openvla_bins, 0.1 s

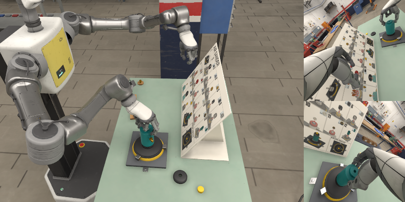R -22 119 1018, 5 75 66, 85 31 -42, 51, tips 13 15 134, 25 82 136, 6 82 135, -11 46 60. L 178 -205 1213, 4 75 66, -42 -59 69, 15, tips 16 -29 122, 18 -72 124, 7 -47 80, -11 -44 71. Base. Camera 910, -4 -75 -66

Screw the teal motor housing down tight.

128 128 128 128 128 128 89 128 122 129 129 130 128 128 129 128 128 128 128 128 128 128 128 128 128 35 128 128 128 128 128 128 128 128 128 128 128 128 128 128 128
